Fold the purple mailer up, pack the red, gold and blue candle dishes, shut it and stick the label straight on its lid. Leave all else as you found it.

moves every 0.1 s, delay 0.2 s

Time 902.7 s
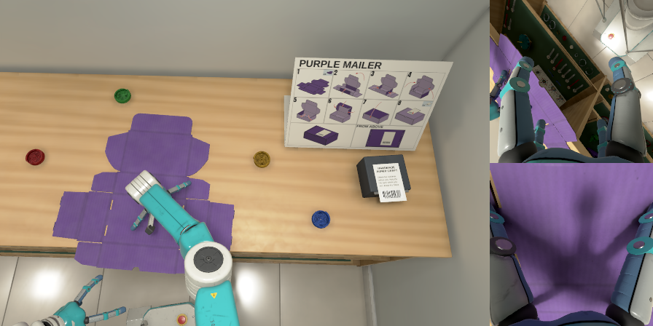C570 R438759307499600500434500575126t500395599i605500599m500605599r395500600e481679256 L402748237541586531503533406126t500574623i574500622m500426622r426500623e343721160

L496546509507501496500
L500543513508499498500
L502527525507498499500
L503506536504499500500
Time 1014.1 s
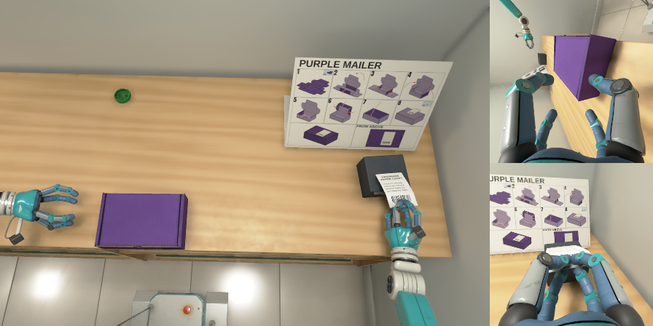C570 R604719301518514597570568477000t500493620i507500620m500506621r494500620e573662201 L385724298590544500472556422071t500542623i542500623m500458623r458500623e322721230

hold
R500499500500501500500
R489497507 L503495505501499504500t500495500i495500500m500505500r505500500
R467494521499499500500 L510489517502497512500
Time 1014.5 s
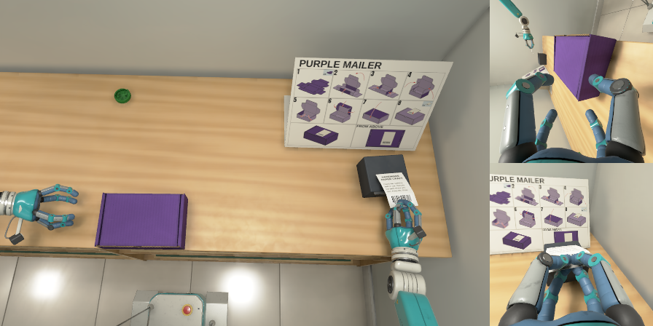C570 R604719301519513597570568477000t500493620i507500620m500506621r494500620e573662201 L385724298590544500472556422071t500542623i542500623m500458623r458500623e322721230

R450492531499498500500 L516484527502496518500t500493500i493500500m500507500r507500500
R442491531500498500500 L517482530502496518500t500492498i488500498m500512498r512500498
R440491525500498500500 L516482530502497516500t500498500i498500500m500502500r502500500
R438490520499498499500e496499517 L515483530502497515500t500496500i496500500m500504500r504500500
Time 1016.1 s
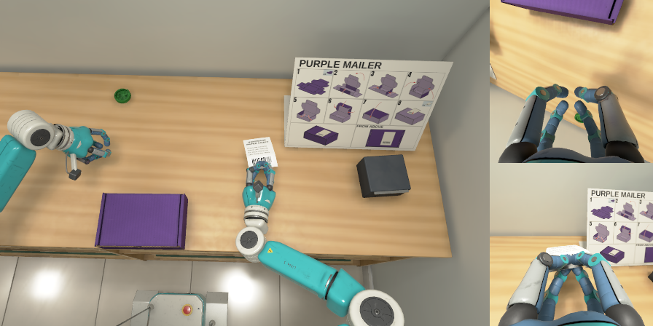C570 R505709324513517598572566479000t500493620i507500620m500506621r494500620e554676238 L404716337535592517450534420012t500513621i512500621m500487621r487500621e350683267

R435499494i482501487m501481486r518501487 Lt500508504i509500505
R435500493500499500500i482501487m501481486r518501487 Lr495500503
R435501492i482501487m501481486r516500488
R435503491500499500500i482501487m501481486
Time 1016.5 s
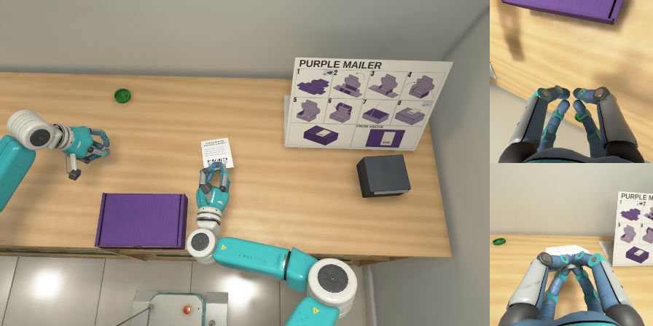C570 R476709322512518598573565479000t500493620i506500620m500506621r494500620e535685252 L404716337535592517450534420017t500515623i514500622m500485622r485500622e350683267

R438504490500499499500i482501487m501481486
R444505490500498499500i482501487m501481486
R449506490i482501487m501481486r517500488
R453507490i482501487m501481486
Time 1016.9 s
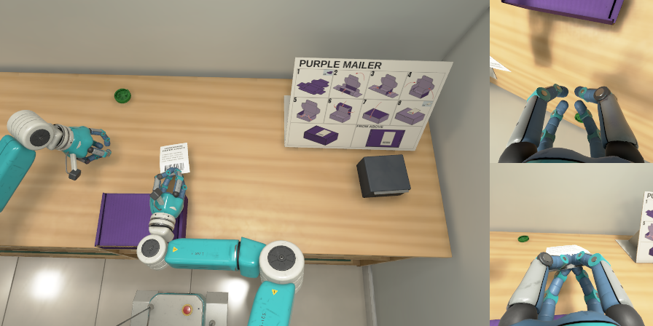C570 R449711319511518598573565480000t500493620i506500620m500506621r494500620e511692259 L404716337535592517450534420019t500516623i516500623m500484623r484500623e350683267

R454509490500499500500i482501487m501481486
R454511489i482501487m501481486
R464509491499499500500i482502487m501481486
R482503495i482502487m501481486
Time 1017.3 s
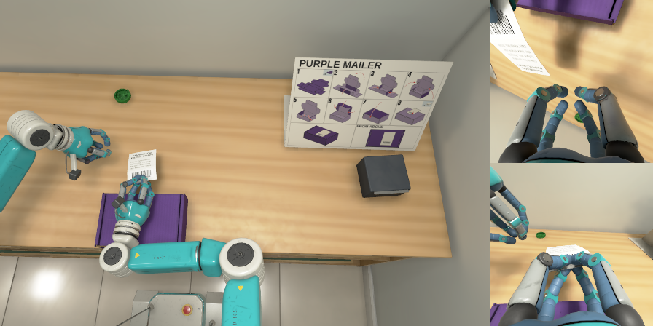C570 R428716315510519598574565480000t500493620i506500620m500506621r494500620e491696259 L404716337535592517450534420019t500516623i516500623m500484623r484500623e350683267

R496500498i482502488m501481486
Ri482502488m501481486
Ri482502488m501481487
R500498499i482502487m501481486 B500500497
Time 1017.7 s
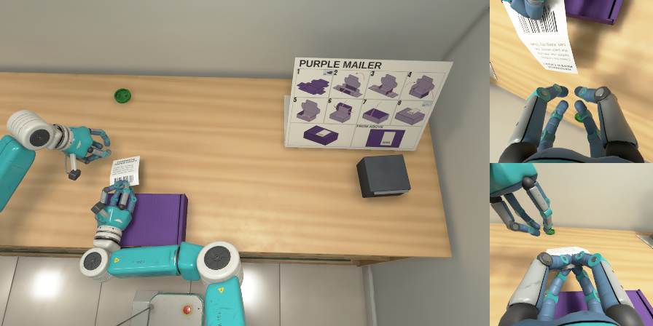C570 R421718314509520598574564480000t500493620i506500620m500506621r494500620e487697258 L404716337535592517450534420019t500516623i516500623m500484623r484500623e350683267

Ri482502487m501481486 B500500488
Ri482502487m501481486 B500500473
R501498499i482502487m501481486 L501498499 B500499459
Ri482502487m501481486 L502498499 B500498448
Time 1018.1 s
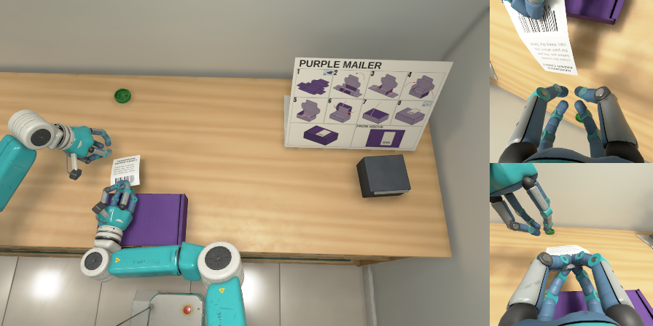C570 R423718314511520597573564478000t500493620i506500620m500506621r494500620e489697256 L407716338535592516448534421019t500516623i516500623m500484623r484500623e352683270

R501499500i482502487m501481486 B500496440
Ri482502487m501481486 B500494433
R501499500t500508496i482502488m501481486r517501487 L501499500 B500492429
Ri483502488m501481486 B500489430
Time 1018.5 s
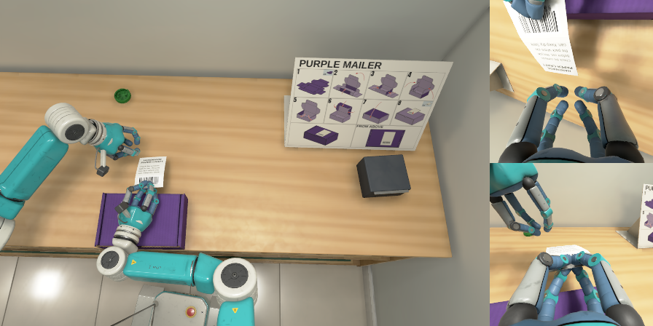C570 R447718312530520593568564465000t500493620i506500620m500506621r494500620e500697243 L436716339538592509434534433019t500516623i516500623m500484623r484500623e367683282

Ri483502488m501481486r516500489 B501487434
Ri483502488m501481486 B501484439
Ri483502488m501481486 B501482449
Ri483502488m501481486 B502480457
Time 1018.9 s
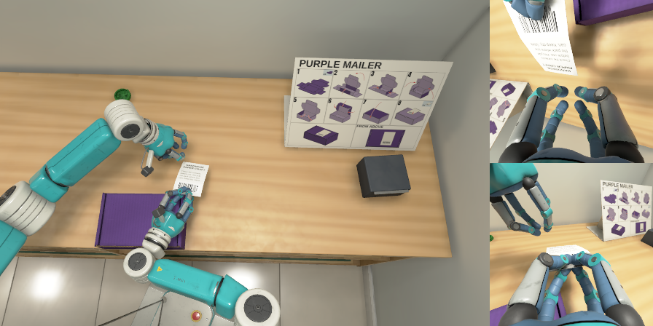C570 R468718306546520586560564453000t500493621i506500620m500506621r494500620e508697228 L463716335539592502423534446019t500516623i516500623m500484623r484500623e387683292

Ri483502488m501481486 B503478467
Ri483502488m501481486 L500499500 B503476486
Ri483502488m502481486 B499475503
R497498498i483502488m502481486 L496497499 B489475518
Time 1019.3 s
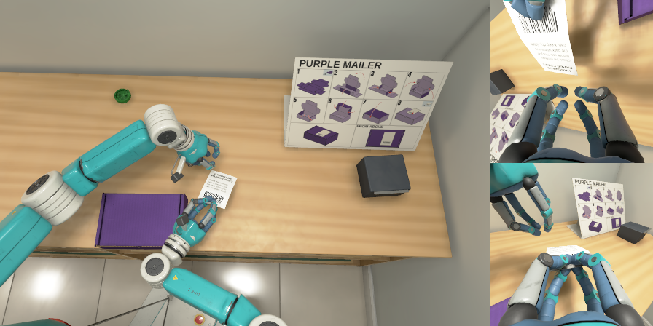C570 R481718301556520581554564446000t500493621i506500620m500506621r494500620e511697220 L479716330539592498417534455019t500516623i516500623m500484623r484500623e396683296

R495497497i483502488m502481486 B474477521
R498497497i483502488m502481486 B462479524
Ri483502488m502481486 L499497496 B455481533
R499498499i483502488m502481486 B452484538
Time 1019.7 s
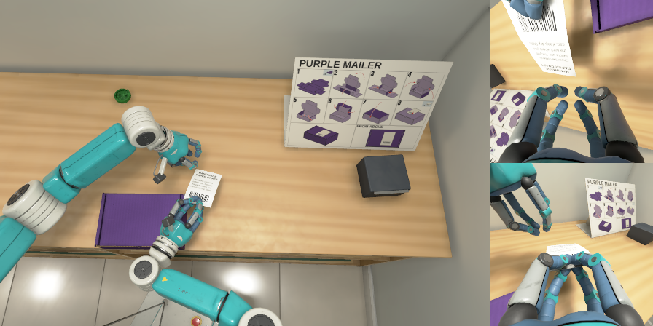C570 R461718297544520587561564454000t500493621i506500620m500506621r494500620e502697221 L454716325539592503424534444019t500516623i516500623m500484623r484500623e378683280

Ri483502488m502481486 B453487538
Ri483502488m502481486 B459490533
Ri483502488m502481486 B468493522
Ri483502488m502481486 B481495507
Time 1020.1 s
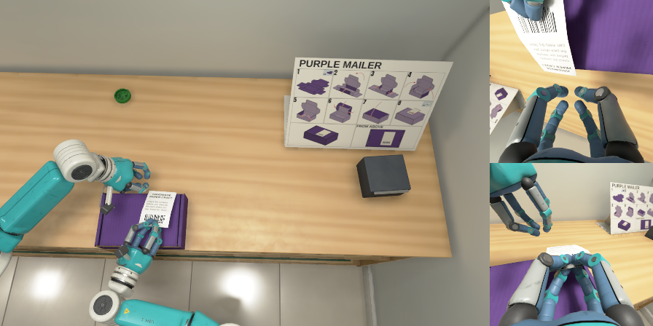C570 R434718282529520594568564466000t500493621i506500620m500506621r494500620e487697214 L422715308538592510435534432019t500516623i516500623m500484623r484500623e355684251

Ri483503488m502481486
Ri483503488m502481486
Ri483503488m502481486 L501500502
Ri483503488m502481486
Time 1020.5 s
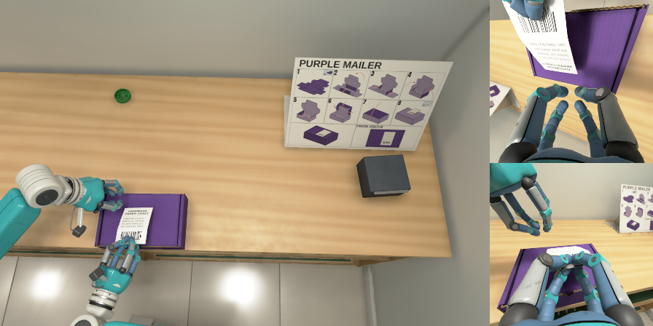C570 R432718278528520594569564466000t500493621i506500620m500506621r494500620e486697210 L420716304538592510436534431019t500516623i516500623m500484623r484500623e353684245

Ri483503488m502481486
Ri483503488m502481486
Ri483503488m502481486
Ri483503488m502481486
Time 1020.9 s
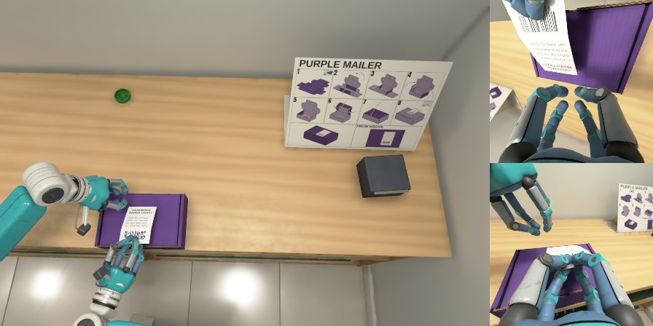C570 R431718277528520594569564466000t500493621i506500620m500506621r494500620e486697210 L420716304538592510436534432019t500516623i516500623m500484623r484500623e353683245

Ri483503488m502481486
Ri483503488m502481486
R499499500t501508495i483503488m502481486 L499499500 B500500499
R496499500500499500500t501508495i483503488m502481486 L495499500500499500500 B500500497
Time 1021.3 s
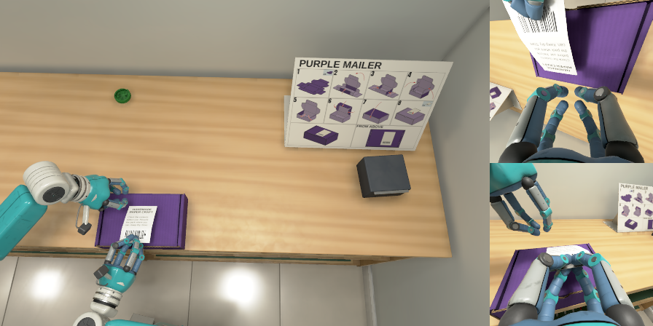C570 R431718277528520594569564466000t500493621i506500620m500506621r494500620e486697210 L420716304538592510436534432019t500516623i516500623m500484623r484500623e353683246

R494498499t501508495i483503488m502481486 L492498499 B500500492
R493498500500499500500t501508495i483503488m502481486 L492498499500499500500 B501500486
R493498500500498500500t501508495i483503488m502481486 L492498499500498500500 B501500481
R494498500500498500500t501508495i483503488m502481486 L492498499500498500500 B500499480
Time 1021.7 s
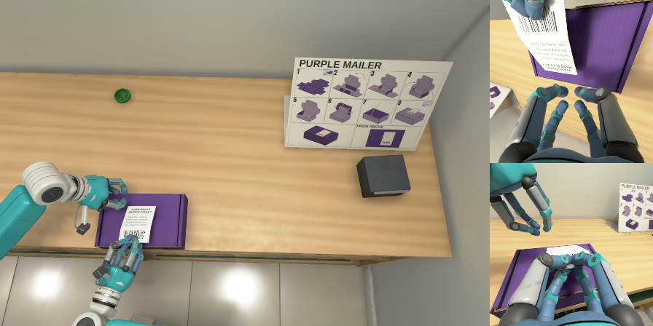C570 R431718277528520594569564466000t500493621i506500620m500506621r494500620e485697209 L419716304538592510435534432019t500516623i516500623m500484623r484500623e352684247

R492498500500498500500t501508495i483503488m502481486 L489499499500498500500 B500498480
R489498500500497500500t501508495i483503488m502481486r517500488 L486498499500498500500 B500497481
R489499501500497500500t501508495i483503488m502481486 L486498500500497500500 B500496484
R489499500500498500500t501508495i483503488m502481486 L487499499500497500500 B500495487
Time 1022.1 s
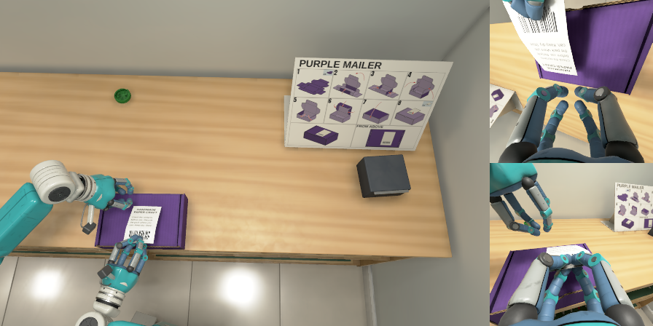C570 R434718277530520593568564464000t500493621i506500620m500506621r494500620e486696205 L423716304538592509433534433019t500516623i516500623m500484623r484500623e353686250

R491499500501498500500t501508495i483503488m502481486 L489499499500498500500 B500495492
R492499500501498500500t501508495i483503488m502481486 L490498499500498500500
R493498500500498500500t501508495i483503488m502481486 L491498499500498500500
R494498499i483503488m502481486 L493499500
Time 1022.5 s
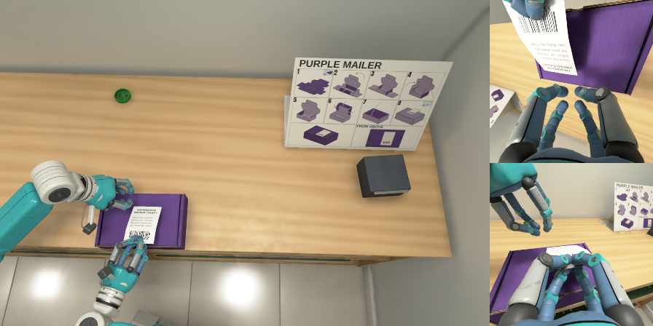C570 R434718277530520593568565465000t500493621i506500620m500506621r494500620e484696203 L422716304538592509434534433019t500516623i516500623m500484623r484500623e351687251

R497499500500499500500i483503488m502481486 L495499500500499500500
R499499500i483503488m502481486
Ri483503488m502481486 L499498499
Rt501507495i483503488m502481486
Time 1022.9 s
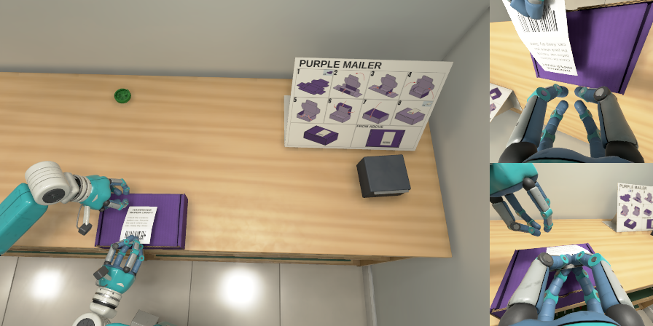C570 R432718277528520594568565466000t500493621i506500620m500506621r494500620e484696203 L420716304538592510435534431019t500516623i516500623m500484623r484500623e349688251

Rt501507495i483503488m502481486
Ri482503487m502481485
Ri482503488m502481486
R500500501497500500500i482503488m502481486 B500500500
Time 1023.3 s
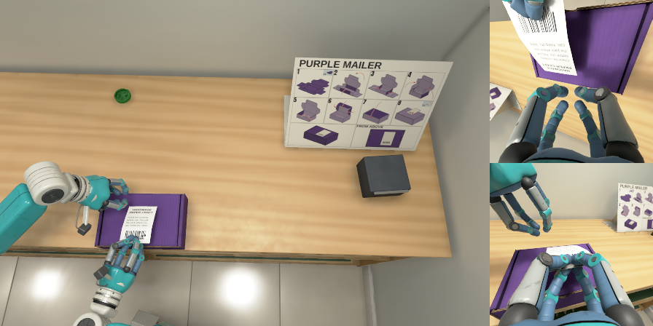C570 R432718277528520594568565466000t500493620i506500620m500506621r494500620e484696203 L420716304538592510435534432019t500516623i516500623m500484623r484500623e349688251

R502505508490499500500i482503488m502481486
R503509512486499500500i482503488m502480486 L504500498
R503512511488499500500i482503488m502480486 L517506498
R502514508492499500500t501507496i482503487m502480485 L528513498
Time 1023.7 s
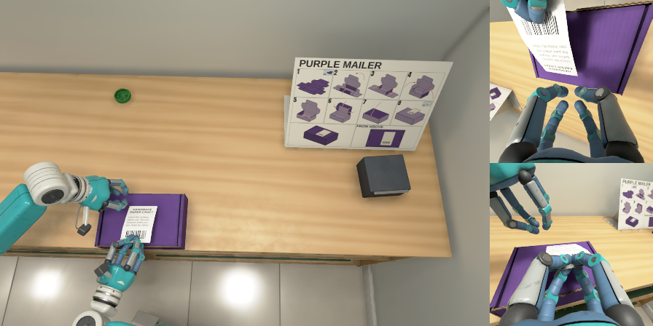C570 R432720279527529592569561460000t500493620i506500620m500506621r494500620e484695204 L420716303538592510435534432019t500516623i516500623m500484623r484500623e350688251

R501516504t501507496i482503487m502480485 L531519496
R500514501499500500500t501507496i482503487m502480485 L526524496499501500500
R499507500i482503487m502480485 L513527498496502500500
Ri482503487m502480485 L503526499493502500500
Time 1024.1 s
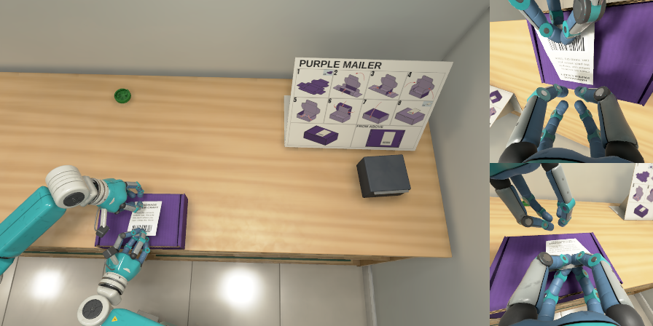C570 R433728283527538589569557455000t500493620i506500620m500506621r494500620e482696203 L433725302538592508435533432019t500516623i516500623m500484623r484500623e360689249

Ri482503487m502480485 L499522499494501500500
Ri482503487m502480485 L499514499496501500500
Rt501507496i482503488m502480485 L499507499
Rt501509495i481503486m502479483r518500487
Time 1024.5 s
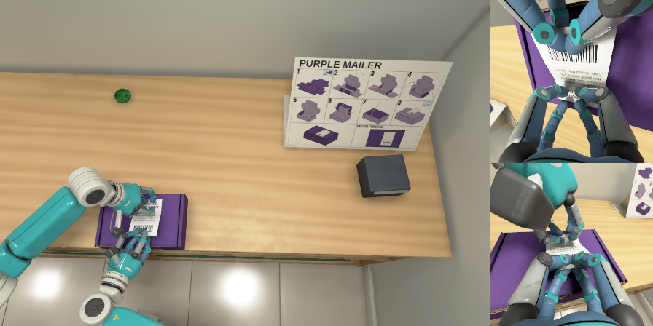C570 R433729283526538589569557455000t500493620i506500620m500506621r494500620e482696203 L434733302538593501433528431017t500515622i516500623m500484623r485500623e365688248

Rt501511493i478503483m502476480r521500484 Lt500503502
Rt501513492i475503480m502474478r523500482 Lt500504502r497500502
Rt500508495i484502489m501483488r515500490 Lr496500502
Rt500501499i497500498m500497498r503500498 Lt500505502
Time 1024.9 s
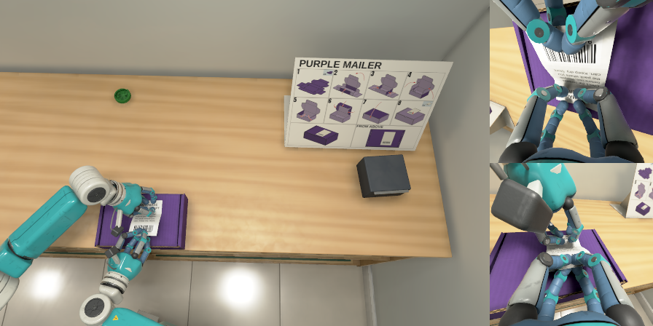C570 R433729283527538589569557455000t500493620i506500620m500506621r494500620e482696203 L434734302538593499433527431016t500513622i516500623m500484623r486500622e365688248

Rt500498500i501500500m500501500r499500500 Lt500505503r495500502
Rt500497500i503500500m500503500r497500500 Lt500506503
Rt500496500i503500500m500504500r497500500 Lr494500503
Rt500494500i507500500m500508500r493500500 Lt500507503
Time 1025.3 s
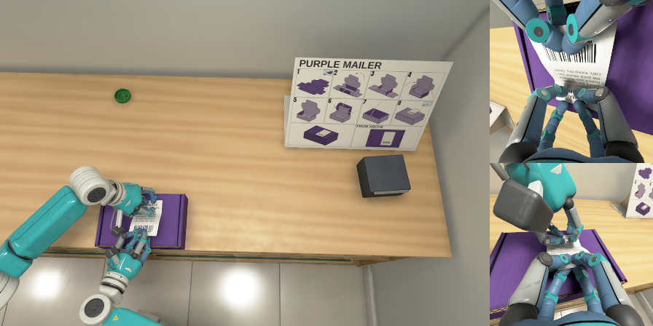C570 R433729283526538589569557455003t500491621i508500621m500508621r492500620e482696203 L434734302538593499433527431016t500513622i516500623m500484623r486500622e365688248

Rt500489502i512500502m500515502r486500502
Rt500490502i512500502m500518502r485500502 Lt500508504r493500503
Rt500493502m500518502r491500502
Rt500496501m500514501 Lt500509504r492500503
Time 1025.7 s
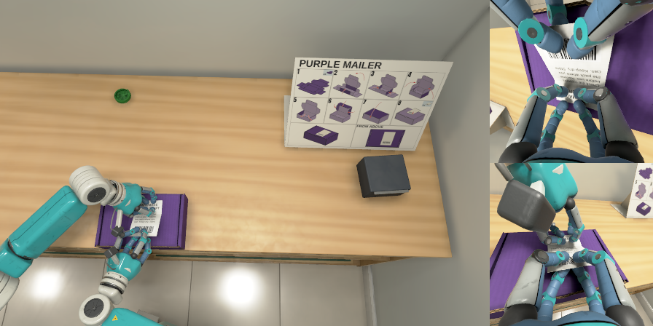C570 R432729283526538589569557455019t500483622i516500622m500515621r483500621e482696203 L434734302538593499433527431016t500514622i516500623m500484623r486500622e366688248

R500499497m500510501r500500501
R499498489 Lt500510504r492500504
R496498478m500504501
R492497465m500501500 Lt500510504
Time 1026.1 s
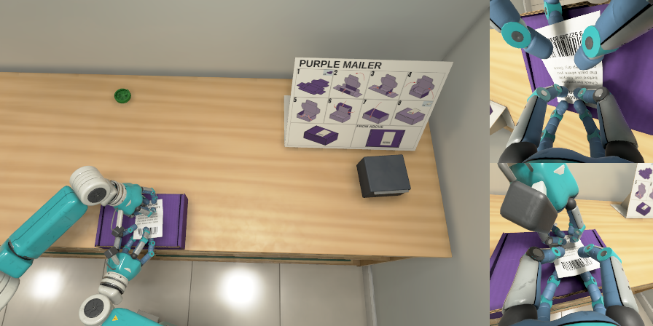C570 R432729282526538589569557455038t500477623i522500623m500528623r477500623e482696203 L434733302538592499433527431017t500514622i516500623m500484623r485500622e366688248

R492496463m500499499 L496507498501499502500
R495497476m500497499 L497507490503499505500
Rm500495499 L498507483503499506500r493500502
Rm500494500 L498506487
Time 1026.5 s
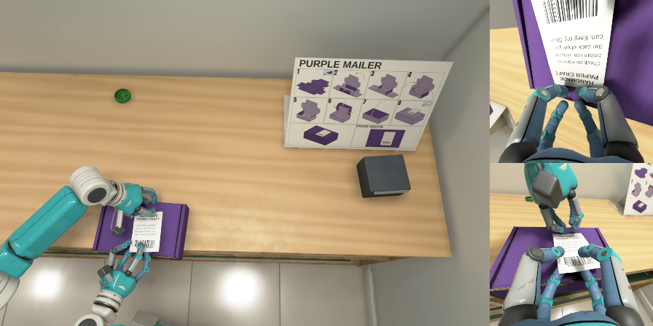C570 R430728270526538589569557455039t500477623i522500623m500529624r477500623e484699202 L434733301537593501433527431019t500516623i516500623m500484623r484500624e365689248

hold
Rm500497500 Lr496500501
hold
L498506497t500508502r497500501
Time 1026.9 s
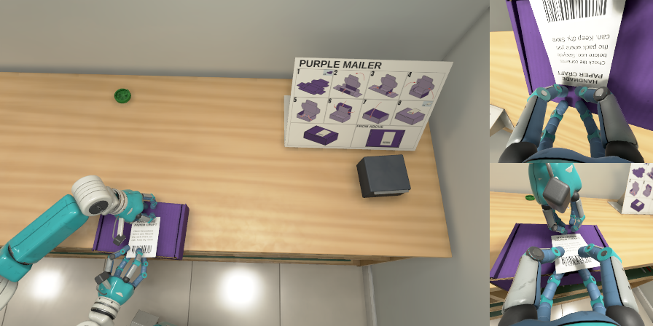C570 R429728269527538589569557455034t500477623i522500623m500524623r477500623e484699202 L434733298533594504432526431019t500516624i516500623m500484623r482500624e363691247

hold
R502499501500499500500
R504499503500498500500 Lr498500501
R506499504500498500500
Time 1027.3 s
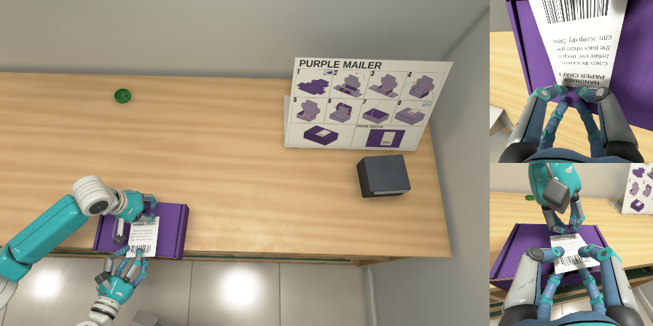C570 R429728269526538589569557455033t500477623i522500623m500523623r477500623e484699202 L434733298533594504432526431019t500517623i516500623m500484623r482500623e363691247

R506499504500498500500 Lr499500501
R505499503 Lt500507503
R503499502500499500500
Lr500500501
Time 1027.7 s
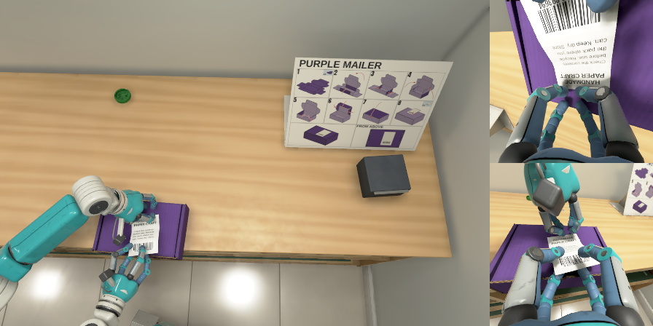C570 R432728271524538589570557457032t500477623i522500623m500522623r477500623e487698202 L434733298533594504432526431019t500517623i516500623m500484623r482500623e363691247

Lt500507503
Rt500501500m500499500r501500500
R501499500500498500500t500502499i498500499m500497499r503500499
R501499500500495500500t500508497i489500496m500488495r512500495
